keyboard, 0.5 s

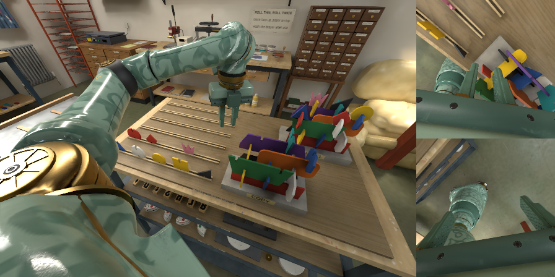R 413 230 -88, 0 100 0, 69 0 -72, 110. L 60 288 411, 1 100 1, 99 -1 16, 26. Base. Head 46 41. Camera 523, 0 66 76, 100 0 0

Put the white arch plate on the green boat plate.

L> a128 f34 w21 q25
